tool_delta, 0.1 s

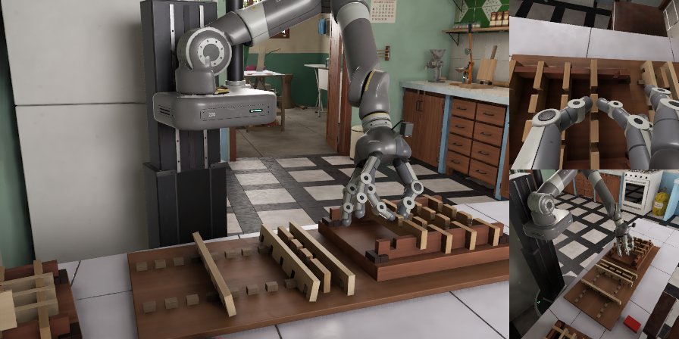R 277 318 869, 10 81 -58, -96 -7 -26, 5, tips 0 -15 175, 30 95 176, 0 13 177, -30 94 176. Base. Camera 415, 0 26 97, 100 0 0

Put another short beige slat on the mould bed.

R502500502500500500495t500527486i500500500m500459475r500500500 B500500500
